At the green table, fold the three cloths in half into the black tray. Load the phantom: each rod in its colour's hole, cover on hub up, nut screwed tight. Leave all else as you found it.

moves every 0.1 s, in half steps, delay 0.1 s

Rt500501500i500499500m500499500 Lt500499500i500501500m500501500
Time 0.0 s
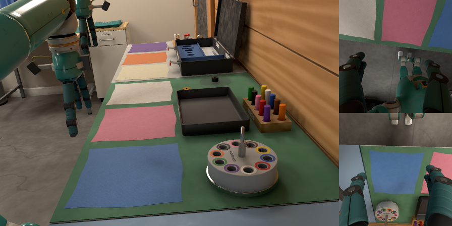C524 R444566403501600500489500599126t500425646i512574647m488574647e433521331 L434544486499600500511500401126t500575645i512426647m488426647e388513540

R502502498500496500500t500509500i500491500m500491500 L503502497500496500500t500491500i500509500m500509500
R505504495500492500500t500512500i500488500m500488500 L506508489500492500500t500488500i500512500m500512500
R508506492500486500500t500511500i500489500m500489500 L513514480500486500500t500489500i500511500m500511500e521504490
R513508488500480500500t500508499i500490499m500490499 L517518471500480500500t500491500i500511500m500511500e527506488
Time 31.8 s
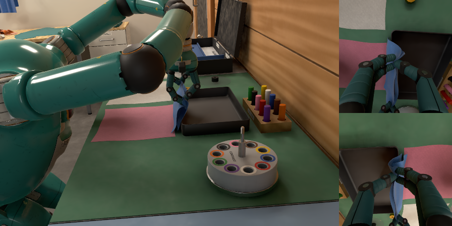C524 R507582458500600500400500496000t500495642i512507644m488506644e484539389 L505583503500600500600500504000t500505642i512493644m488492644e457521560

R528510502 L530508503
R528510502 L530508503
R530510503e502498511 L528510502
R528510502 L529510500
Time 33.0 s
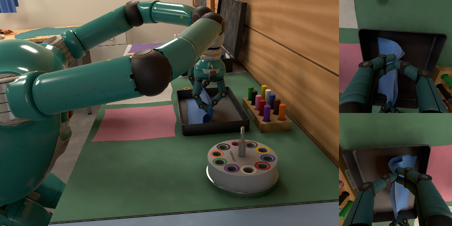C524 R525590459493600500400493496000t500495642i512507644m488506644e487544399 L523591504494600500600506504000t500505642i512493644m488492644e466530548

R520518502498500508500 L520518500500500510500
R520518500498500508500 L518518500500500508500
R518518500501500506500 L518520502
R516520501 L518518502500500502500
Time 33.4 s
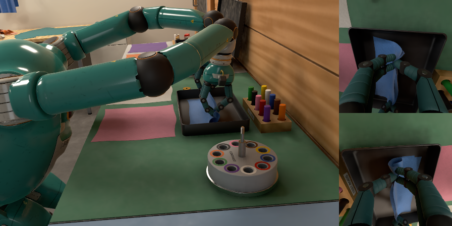C524 R529594459487599499401487496000t500495642i512507644m488506644e488547405 L527595504487599499599513504000t500505642i512493644m488492644e470535541

R516520501 L516518501
R514518501 L514520501
R512516501 L514518501
R510514500 L510512500
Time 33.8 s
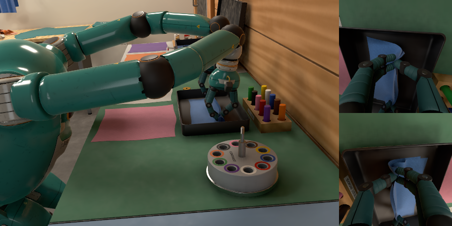C524 R532598459486599500401486496000t500495642i512507644m488506644e488548407 L530598504486599499599514504000t500505642i512493644m488492644e471538538

R508510500 L508508500
L504504501
hold
hold
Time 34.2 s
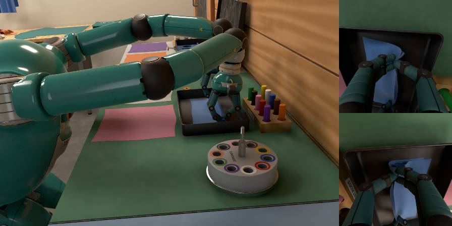C524 R534600459486599500401486496000t500495642i512507644m488506644e488549409 L532600504487599499599514504000t500505642i512493644m488492644e472540536

R500500500
hold
Rt500520488 Lt500480488i500517492
Rt500513493i500489495m500488494 L502500500t500487493i500512495m500512495
R502500500t500499500i500501500m500500499 Lt500501500i500501500m500501500
R504500501t500489504i500509503m500509502 L504500499t500512503i500492502m500492502
R504500501t500488504i500510503m500510502 L506500499t500513503i500491502m500492502
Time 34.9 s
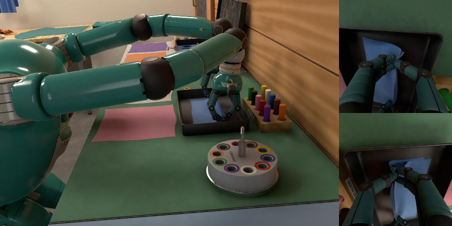C524 R534600459487599500401487496000t500494642i512507644m488507645e488549409 L532600504487599499599513504000t500505642i512492644m488492645e472540536

R506498499500500502500t500485504i500513502m500513502 L506500499t500516503i500487502m500488502
R506498499t500493501i500506501m500506501 L506498501t500507502i500494501m500494501
R506500501t500494500i500506500m500506500 L506498501t500506500i500494500m500493500
R506500501 L504498499502500502500t500503500i500496500
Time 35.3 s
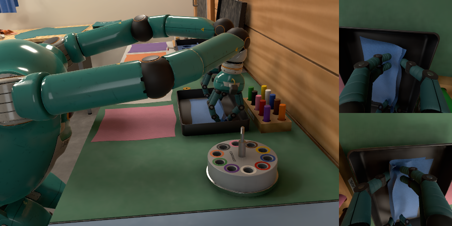C524 R535600459486599500401486496021t500480646i512518647m488518647e488549411 L534600504487599499599513504021t500520646i512482647m488482647e472541534

R506498501t500495500i500505500m500505500 L504498499t500504500i500495500m500495500
R506498499 L506498499t500504500i500496500m500496500
R504498499t500495500i500505500m500505500 L506498501t500505500i500495500m500495500
R504498501 L506498501
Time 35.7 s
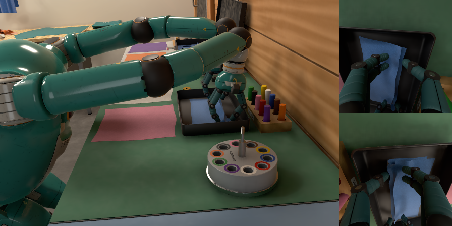C524 R537599459486599500401486496030t500476646i512523647m488523647e488549413 L535600504485599500599515504030t500524645i512477646m488477647e473542530

R506496501498500498500t500496500i500504500m500505500 L506494501501502496500t500504500i500496500m500496500
R506492501499500494500i500503500 L506492499501500494500i500497500
R506488501500500490500m500502500 L506488501500500492500
R504486499501500488500 L504486499501500488500
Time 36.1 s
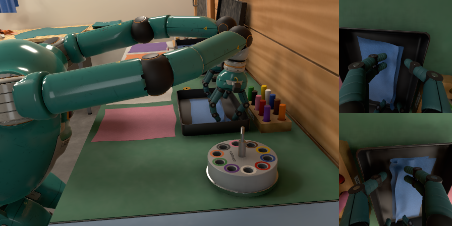C524 R538598459489599499401489496039t500472646i512527647m488528647e488548412 L536598504488599500599512504039t500529645i512473647m488473647e473540531

R502484498501500488500 L502484500501500486500
R500480500501500488500 L500482500501500488500
R496474499500500490500 L496476499500500492500
R492470500e497476485 L490470500499500494500e489470520
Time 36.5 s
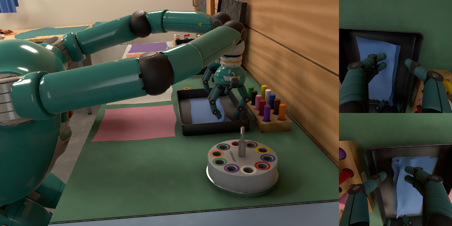C524 R538594459498600499400498496040t500471646i512528647m488528647e487545407 L537595504498600501600502504039t500529645i512472647m488472647e471535538

R488466499500500498500 L488464499e487466513
R486462499 L486462499e490474508
R486464499 L486466499
R488470499 L488470499
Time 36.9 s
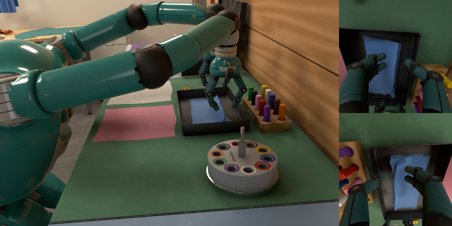C524 R536587459500600500400500496040t500471646i512528647m488528647e487541405 L534588504500600501600500504039t500529645i512472647m488472647e469530540

R492476500 L490476500
R494484499 L492484500
R496492499 L496492499
hold
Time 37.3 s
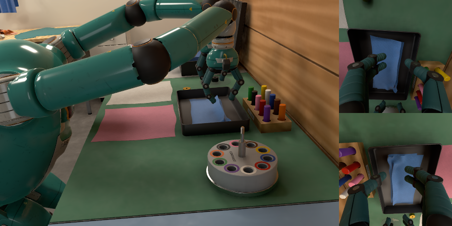C524 R534582459500600500400500496040t500471646i512528647m488528647e486539404 L532582504500600501600500504039t500529645i512472647m488472647e467527541

hold
hold
R488500499t500494500i500506500m500506500 L488500499t500506500i500494500m500494500
R472500498 L472500498
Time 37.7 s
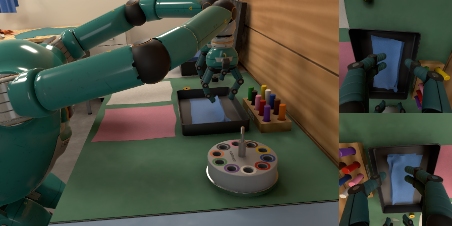C524 R533582459500600500400500496041t500470646i512529647m488528647e486539404 L531582504500600501600500504041t500530645i512471647m488472647e467526542

R456500494 L456500496
R444500494 L444502496m500497500
R434502494500502502500e493492459 L434502494498502502500
R428502492t500499500 L428502492
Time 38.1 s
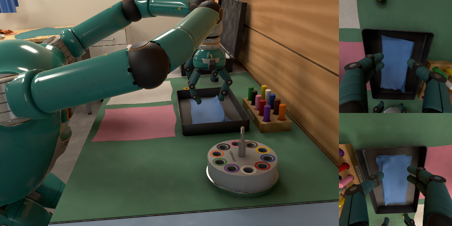C524 R521582458500600500400500497051t500466645i512533647m488533647e485538395 L519582503500600500600500503051t500535645i512466647m488467647e462523552

R424500491 L424502493
R426500492 L424502493
R426500492 L426502492500502502500e475480529
R426500494500502502500 L426504492e476482525
